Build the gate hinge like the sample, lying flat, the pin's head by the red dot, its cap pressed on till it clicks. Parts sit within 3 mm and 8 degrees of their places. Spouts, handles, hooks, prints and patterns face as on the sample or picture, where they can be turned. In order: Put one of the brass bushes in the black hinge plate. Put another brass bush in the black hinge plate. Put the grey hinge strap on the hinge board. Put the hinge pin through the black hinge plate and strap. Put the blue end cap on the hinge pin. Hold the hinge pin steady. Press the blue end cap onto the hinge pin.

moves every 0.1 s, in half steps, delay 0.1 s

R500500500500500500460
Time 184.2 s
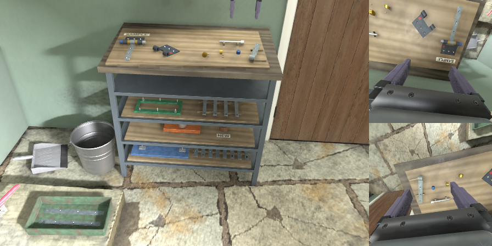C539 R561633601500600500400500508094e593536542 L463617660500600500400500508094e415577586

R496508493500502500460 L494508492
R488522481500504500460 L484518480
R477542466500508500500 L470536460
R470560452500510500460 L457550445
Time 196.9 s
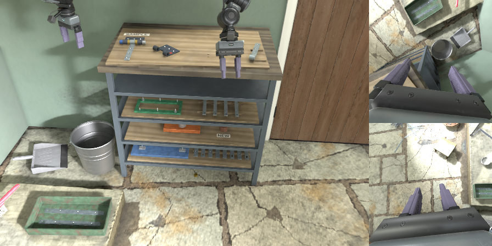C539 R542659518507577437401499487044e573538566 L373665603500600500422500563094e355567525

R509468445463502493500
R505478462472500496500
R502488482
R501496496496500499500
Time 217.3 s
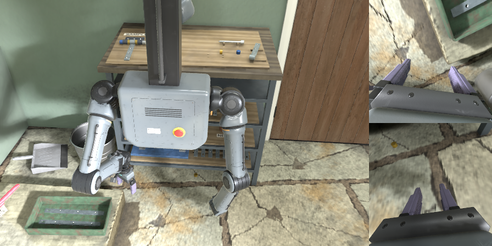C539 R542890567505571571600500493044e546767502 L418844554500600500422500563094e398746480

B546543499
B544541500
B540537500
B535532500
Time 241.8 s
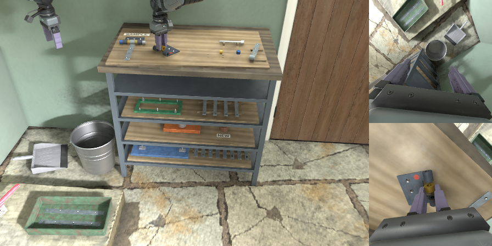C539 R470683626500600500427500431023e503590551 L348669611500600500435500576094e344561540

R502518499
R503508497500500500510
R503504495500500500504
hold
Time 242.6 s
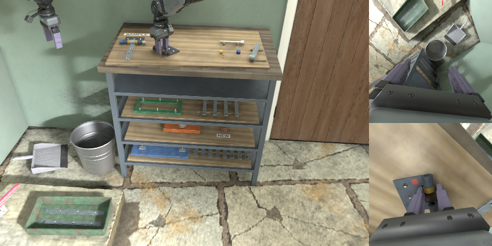C539 R471686625500600500427500431027e503590552 L348669611500600500435500576094e344561540

hold
hold
R500478502500500500511
R506456501
R537448500498492500500
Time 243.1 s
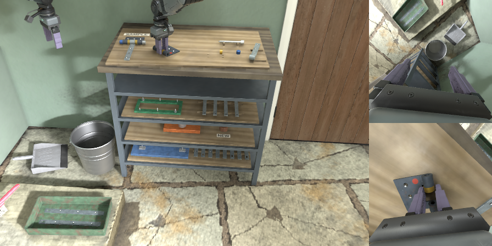C539 R471683625500600501427500431027e503589550 L348669611500600500435500576094e344561540

R570452498498482500500
R598472500500474500500e488494471
R615494500500470500500e495496487
R621500499500470500500e511498505
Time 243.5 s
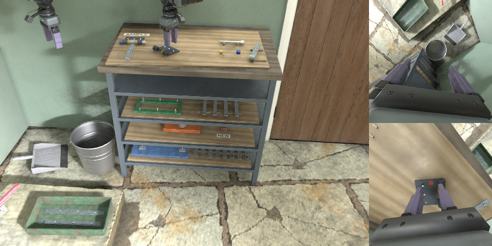C539 R488675625500600500439500421038e502588544 L348669611500600500435500576094e344561540

R623500502500468500500e525500516
R623502502500468500500
R623502502500468500500
R621500499500470500500
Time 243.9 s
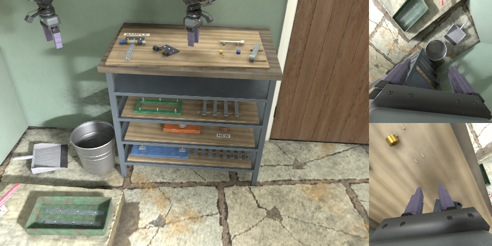C539 R515675625500600500460500409038e510587548 L348669611500600500435500576094e344561540

R615500500500472500500
R600502501500474500500
R582504500500478498500
R553512500500486498500
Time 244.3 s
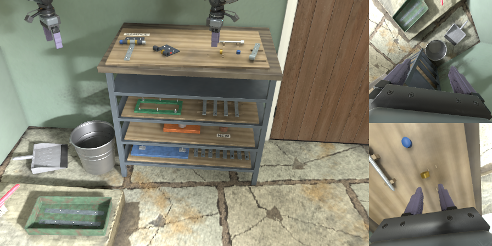C539 R539675625499600500480500402038e524583554 L348669611500600500435500576094e344561540

R529518500498494500500
R510514500500498500500
hold
hold
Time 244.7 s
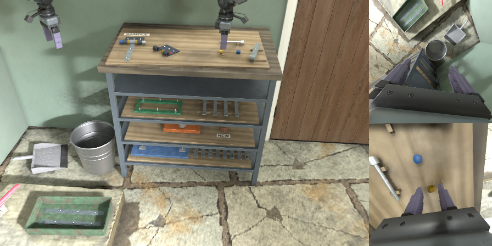C539 R545678625500600500485500401038e526582555 L348669611500600500435500576094e344561540

hold
R498518501500498500500
R498534501
R498534501
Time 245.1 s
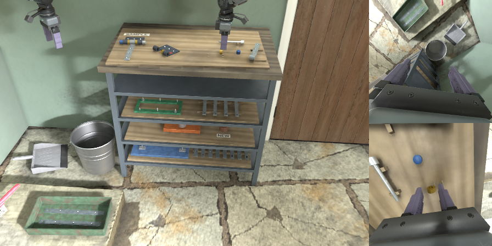C539 R545681625500600500486500401038e526582556 L348669611500600500435500576094e344561540

R498528501
R500516500
hold
hold
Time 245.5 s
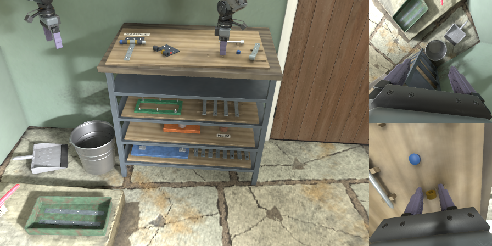C539 R545686626500600500486500401038e526583558 L348669611500600500435500576094e344561540

R500500500498500500462
hold
R498502501500500500500
hold
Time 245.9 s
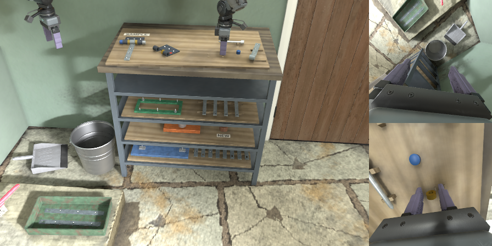C539 R545686626500600500486500401038e526583558 L348669611500600500435500576094e344561540

hold
hold
hold
hold
R502476500e494500490
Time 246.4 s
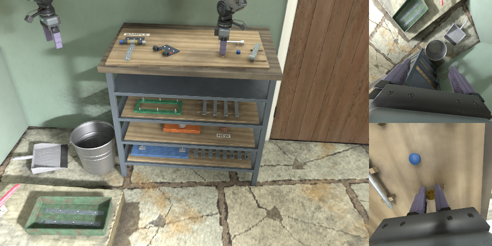C539 R545686626500600500486500401023e526583558 L348669611500600500435500576094e344561540

R496454501500502500500
R463450500500510500500
R426454501500518500500
R395474502500526500500
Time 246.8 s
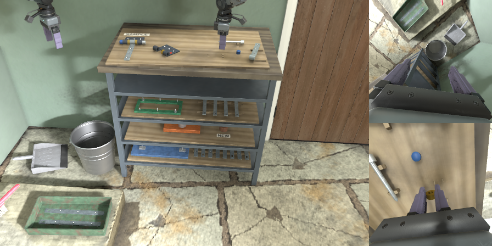C539 R539677626500600500481500402023e521584553 L348669611500600500435500576094e344561540

R380494505500530500500
R372502505500532502500e427520479
R373502506500532502500e435514479
R376502504500530500500e453506481
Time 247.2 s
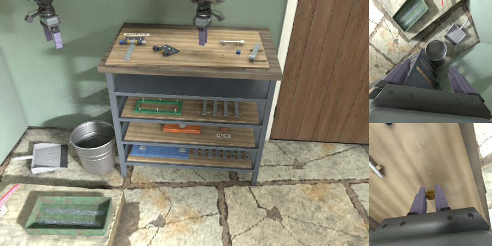C539 R513675627500600500458500409023e506588548 L348669611500600500435500576094e344561540

R376502504500530500500
R376502504500532500500
R380502505500530500500
R396502505502526500500
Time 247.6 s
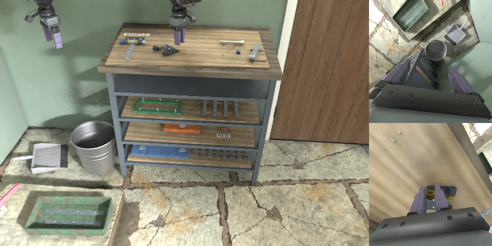C539 R485675628500600499438500422023e501589547 L348669611500600500435500576094e344561540

R417506503502522500500
R444514501500514500500
R469518501500506502500
R487512501500502502500
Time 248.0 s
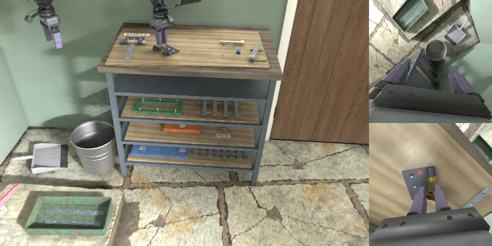C539 R469678628500600500428500431023e500590551 L348669611500600500435500576094e344561540

hold
hold
hold
hold
R500514500
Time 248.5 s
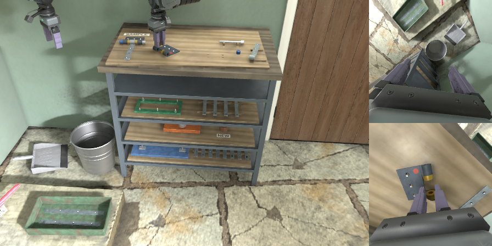C539 R468679628500600500427500431023e500590551 L348669611500600500435500576094e344561540

R500528500
R500532502
R500528502
R498518501
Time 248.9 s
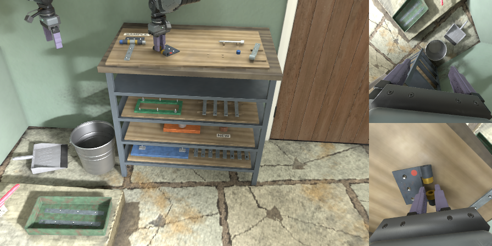C539 R468685629500600500427500431023e500591554 L348669611500600500435500576094e344561540

R495508503500500500510
R497502503500500500504
hold
R500500500
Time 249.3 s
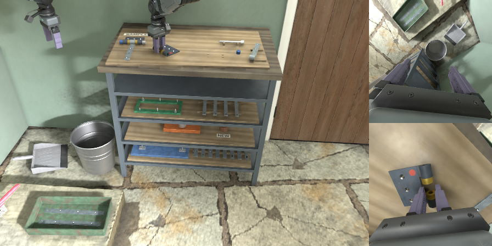C539 R467686629500600500427500431033e500591555 L348669611500600500435500576094e344561540

hold
hold
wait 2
R500478500500500500513
R506458499500502500500
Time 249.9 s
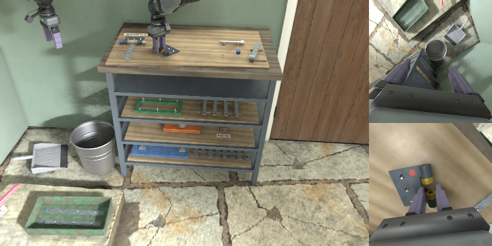C539 R467686629500600500427499431027e500591554 L348669611500600500435500576094e344561540

R535450498500510500500
R569452495500520500500
R598470494500526498500
R615490492500530498500
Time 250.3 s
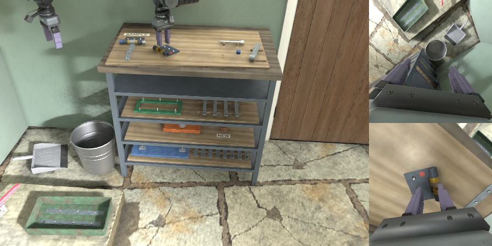C539 R478675628500600500420500439040e497589546 L348669611500600500435500576094e344561540

R621498491500532500500
R621500491500534500500
R621500493500534500500
R623500493500534500500
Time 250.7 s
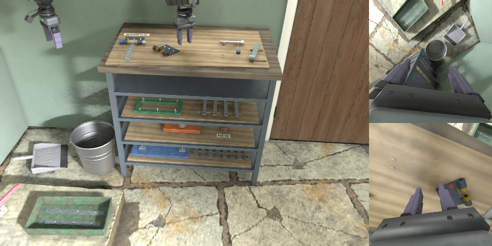C539 R504675626500600500408500461040e489589545 L348669611500600500435500576094e344561540

R623498491500532498500
R623498491499532498500
R623500491498534500500
R623500493500534500500
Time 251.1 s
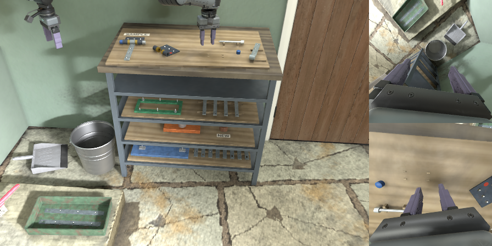C539 R532675625500600500401500486040e489592556 L348669611500600500435500576094e344561540

R621498491500532498500
R624498490499532498500
R621498491499532498500
R616498494500532498500
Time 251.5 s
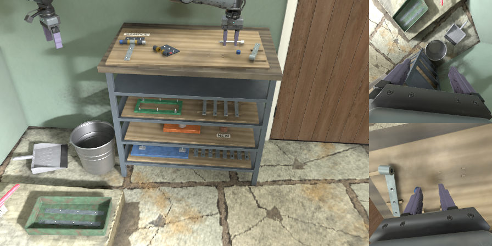C539 R559675622500600500401500511040e500592567 L348669611500600500435500576094e344561540

R600500492500528500500
R581502494500522500500
R554510496500514498500
R529518499500508498500
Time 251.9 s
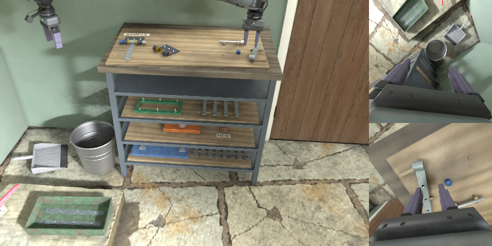C539 R581675621500600500405500531040e513589573 L348669611500600500435500576094e344561540

R511514498
hold
hold
hold
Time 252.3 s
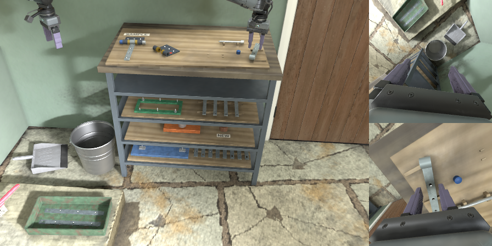C539 R582677621500600500405500532040e515589574 L348669611500600500435500576094e344561540

R498518500
R498534500
R500536500
R500528500
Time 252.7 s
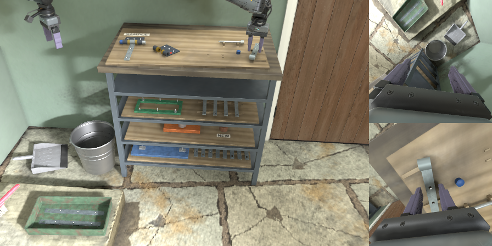C539 R582683621500600500405500532040e517588575 L348669611500600500435500576094e344561540

R500516500
hold
hold
R500500500500500500460
hold
